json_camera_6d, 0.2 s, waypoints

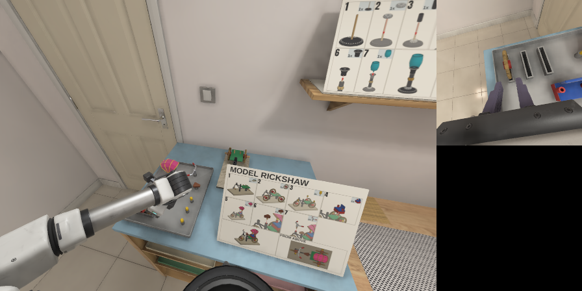R -250 232 561, -60 53 60, 23 -61 76, 27. Base. Head 9 38. Camera 626, 0 -79 -62
{"arm": {"position": [-0.250, 0.232, 0.561], "rotation": [-0.767, -0.596, -0.240, 0.234, -0.607, 0.760], "gripper": 0.027}, "base": [0.000, 0.000, 0.000], "head": [0.156, 0.663]}

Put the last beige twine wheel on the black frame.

{"arm": {"position": [-0.256, 0.237, 0.568], "rotation": [-0.766, -0.597, -0.238, 0.235, -0.605, 0.760], "gripper": 0.027}, "base": [0.000, 0.000, 0.000], "head": [0.155, 0.663]}
